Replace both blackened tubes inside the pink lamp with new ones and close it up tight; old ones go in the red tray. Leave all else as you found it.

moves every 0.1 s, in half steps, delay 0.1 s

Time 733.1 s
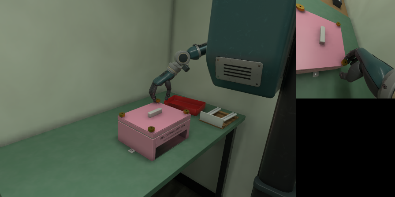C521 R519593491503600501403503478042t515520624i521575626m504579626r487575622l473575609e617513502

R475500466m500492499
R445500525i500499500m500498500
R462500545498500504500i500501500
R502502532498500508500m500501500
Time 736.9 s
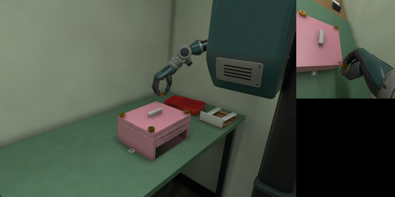C521 R523588500500600500403500475017t516531624i521563625m504563626r488557621l472559609e622511501

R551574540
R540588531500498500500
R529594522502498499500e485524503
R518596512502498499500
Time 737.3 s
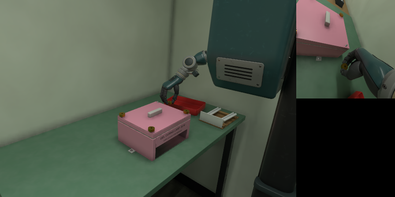C521 R533607508500600500404500473016t516531624i521561625m504564626r488557621l472559609e622516500

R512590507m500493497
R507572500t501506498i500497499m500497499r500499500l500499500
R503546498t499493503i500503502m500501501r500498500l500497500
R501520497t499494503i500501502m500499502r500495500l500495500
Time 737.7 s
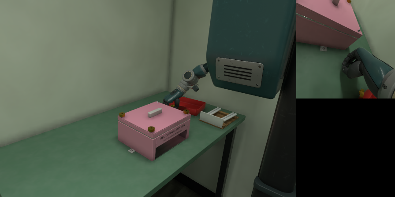C521 R534623509500600500404500473000t516542621i521556624m504557624r488556621l472558609e617523500

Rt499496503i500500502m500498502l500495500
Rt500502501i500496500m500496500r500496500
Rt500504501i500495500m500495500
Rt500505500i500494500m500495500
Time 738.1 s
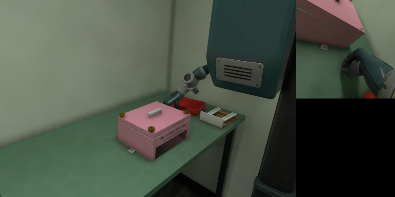C521 R534623509500600500404500473002t515538624i521556625m504554625r488551622l472553609e617524500

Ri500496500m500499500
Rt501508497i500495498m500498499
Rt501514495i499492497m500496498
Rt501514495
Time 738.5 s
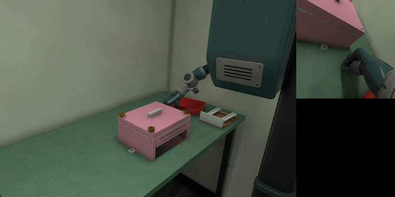C521 R534623509500600500404500473000t515543624i521552625m504551625r488551622l472553609e617524500

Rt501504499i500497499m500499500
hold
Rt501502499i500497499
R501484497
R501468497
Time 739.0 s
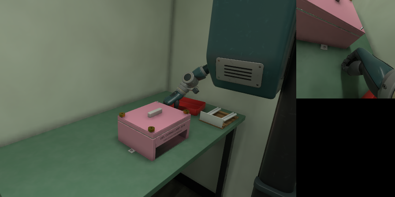C521 R534623509500600500404500473000t515543624i521553626m504550625r488551622l472553609e618523500

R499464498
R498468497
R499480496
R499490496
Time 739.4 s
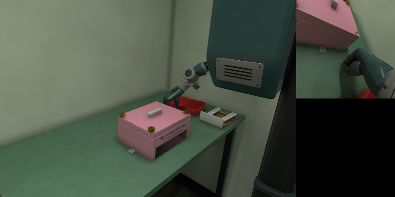C521 R534616510500600500404500473000t515542624i521552626m504550625r488551622l472553609e620520500

hold
hold
Ri500498499
Rt500498500i500505501m500497498
Rt500482503i500518503m501490486r501493493l502498498
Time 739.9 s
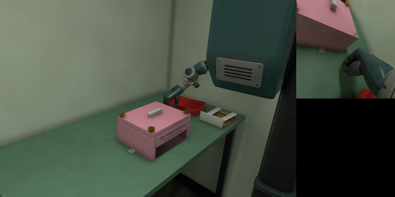C521 R534616509500600500404500473000t515542624i521553626m504550625r488551622l472553609e620520500

Rt499467503i498536502m502488467r503484474l508487487
Rt499461501i496540499m502494459r503487456l509482467
Rt501462497i496529497m501502469r501499457l504488460
Ri496520495r499504475l499501468
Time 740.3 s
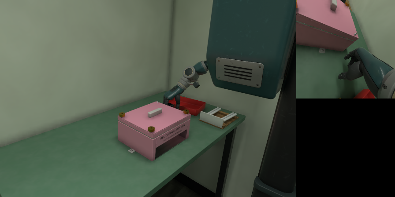C521 R534616509500600500404500473051t514501626i518596627m506540582r491536577l481534577e620520500

Rt501486497r499503491l499504485
Rm500502497l500502495
Rm500502497r500500498l500500498
Rt500501501i500494502r500501497l500501497
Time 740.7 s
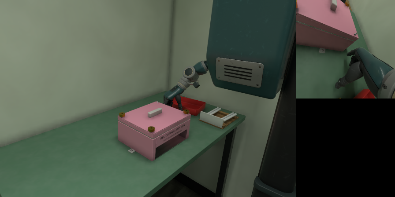C521 R534616509500600500404500473072t515488623i515606624m506543576r490539568l479538562e620520500

R503496501498510501500t500507502i500487502
R508494504497522502500t500513501i500484501r500501499
R516492509496530505500t500514501i500488500
R521490513494534506500i500490500
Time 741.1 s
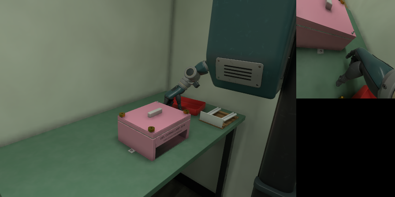C521 R536615511498600498401498486053t515499626i515589625m506543575r490540566l479539560e623519499

R523488516493536504500i500488500
R521486517495536503500t500503498i500488500
R524486518496536505500t500508500i500490500
R524488518496536505500t500511500
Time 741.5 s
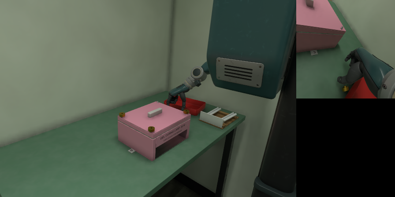C521 R541613515493600495401494514038t515507624i515576626m506543575r490540566l479539560e629515497

R525488519495536503500t500511500
R523488516493534504500t500510500
R522490512493532504500t500501500i500496499m500500499
R521492510495530503500t500505499i500490498m500500497r500501498l500500498
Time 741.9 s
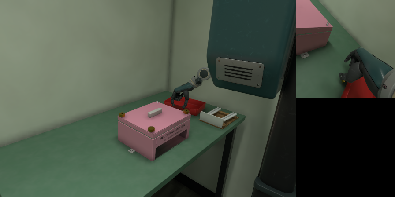C521 R546611520488599493408492538025t515518625i516572625m506543575r490540566l479539560e633512495

R519494511495530503500t500503500i499500500m500500499r500501500l500499500
R522498512495534503500t500507499i500497500r500500499l500500499
R523500513493536504500t500501500i500506501m500500502r500500501l500500501
R524502515494536506500
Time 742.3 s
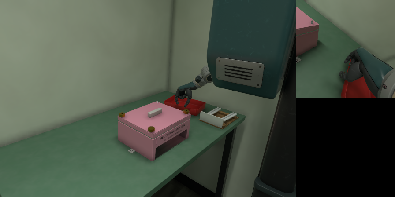C521 R551610524484598492420492560018t515523624i515569625m506543573r490540565l478539559e638512492

R519506514496536505500r500500501
R513512508495532503500
R507512503498524504500
R503508501499512503500
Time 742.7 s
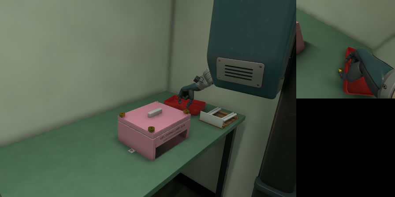C521 R554612526478597493436491576022t515521624i515573626m506543574r490540566l478539560e639514491

hold
hold
R501498497
R501502497
R499518498501496497500
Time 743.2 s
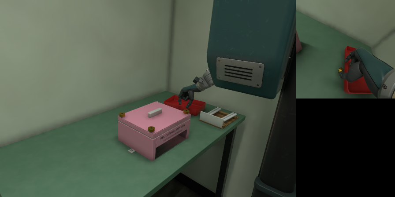C521 R554613526478597494437491577022t515521624i515573626m506543574r490540566l478539560e639515491

R500532500502494496500
R498538501502496496500
R499536498502498496500
R501530497
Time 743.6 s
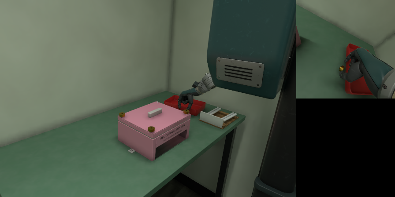C521 R554621527481598494435492575022t515521624i515573626m506543574r490540566l478539560e637520491

R501522497
hold
R501502497
hold
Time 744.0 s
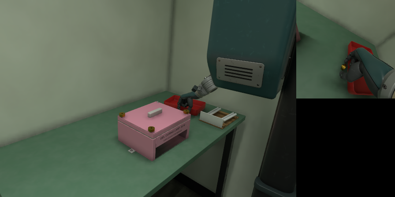C521 R554624527481598495434492575022t515521624i515573626m506543574r490540566l478539560e636523491

hold
Rt500504500i500496500
Rt500505500i500495500
Ri500495500
Rt500504500i500495500
Rt500503500i500495500
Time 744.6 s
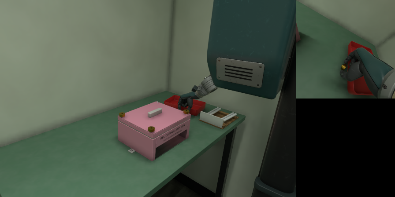C521 R554624527481598495434492575015t515526624i516568626m506543574r490540566l478539560e636523491

Rt500503500i500495500
Rt500503500i500494500
Ri500496499
Rt501508498i501492497m500500498r500500498l501500498
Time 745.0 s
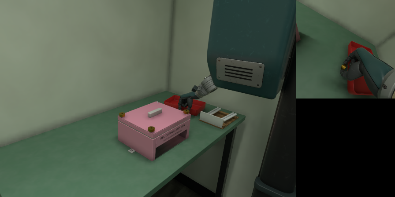C521 R554624527481598495434492575011t515527624i515564626m506543574r490540566l478539560e636523491

Rt501513496i502488495m500500497r500500497
Rm500500497l501500497
Rt501513497i502488497m500500497r500500497
Rt501513497i501488497m500500497r500500497l501500497
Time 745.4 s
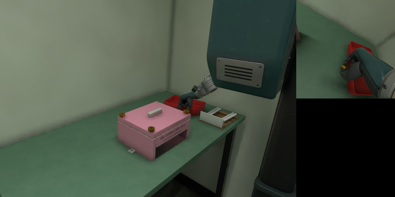C521 R554624527481598495434492575010t515528624i516563625m506544572r490540564l479539557e636523491

Rm500500497r500500497
hold
Rm500500497r500500498l501499500
Ri501493498
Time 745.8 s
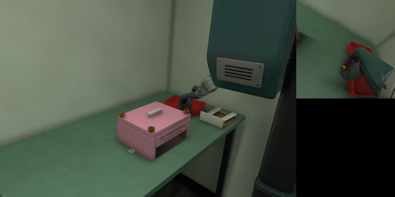C521 R554624527481598495434492575010t515529624i515563625m506544569r490540560l480539555e636523491

hold
Rl501499501
Rt502511497i502491498
Rt502510497
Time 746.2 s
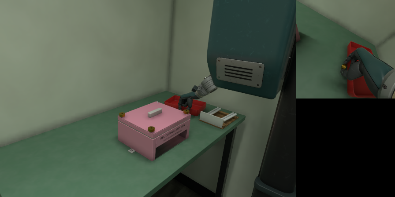C521 R554624527481598495434492575009t515530624i515565626m506544567r491540560l480538555e636523491

hold
hold
hold
hold
R501492497
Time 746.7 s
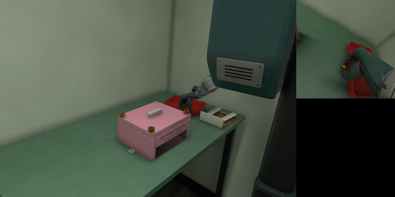C521 R554624527481598495434492575009t515531624i516566626m506544567r491540560l480538555e636523491

R501486497
R499480498l500499500
R501480497502498499500
R498480494509490499500
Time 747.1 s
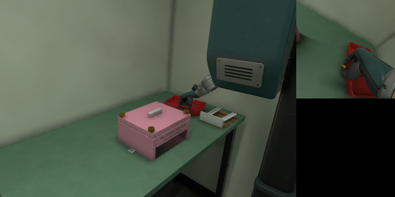C521 R554621527481598494434492575009t515531624i516566626m506544566r491540559l480537555e637520491

R494480492517482496500
R491482487523476494500
R487482485525474495500
R487488480524472493500
